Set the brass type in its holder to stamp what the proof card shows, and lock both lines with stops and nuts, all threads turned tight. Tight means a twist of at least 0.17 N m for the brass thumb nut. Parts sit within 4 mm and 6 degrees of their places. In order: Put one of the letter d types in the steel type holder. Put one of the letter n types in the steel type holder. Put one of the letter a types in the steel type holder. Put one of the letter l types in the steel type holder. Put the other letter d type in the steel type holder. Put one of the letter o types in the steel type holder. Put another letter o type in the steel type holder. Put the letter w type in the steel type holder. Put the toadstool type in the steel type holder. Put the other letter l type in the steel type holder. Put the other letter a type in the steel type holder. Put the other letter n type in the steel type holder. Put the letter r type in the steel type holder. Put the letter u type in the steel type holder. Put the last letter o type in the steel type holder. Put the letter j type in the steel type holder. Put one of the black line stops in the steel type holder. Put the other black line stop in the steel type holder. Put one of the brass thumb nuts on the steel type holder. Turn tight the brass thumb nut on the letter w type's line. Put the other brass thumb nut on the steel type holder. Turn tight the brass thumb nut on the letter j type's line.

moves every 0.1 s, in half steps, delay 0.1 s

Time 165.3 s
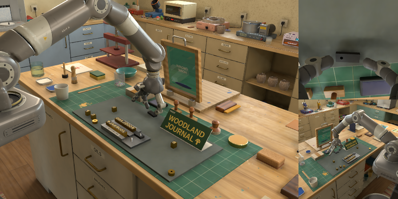C526 R504665573500600501445499584056t500460664i530623658m500539666r470624657e449535517

R498432500500502500500t500502499i500499500m500496499r500499501
R500418500500506500500t500503497i500502498m500496497r500503497
R502438500500524500500t500501500i500502498m500501499
R500472500498546500500t500498502i500503498m500499499r500502498
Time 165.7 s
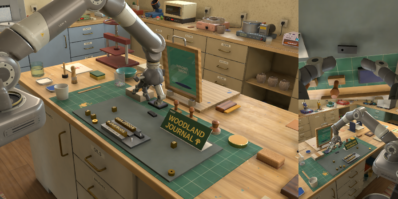C526 R504650573500600502449499586043t500466659i530621661m500532662r470621660e445526514

R500494500498572502500t500500499i500504497m500499498r500504497
R500500500500594500500t500501498
R500500498500606500500t500503497
R498500500500610500500t500504499m500495500
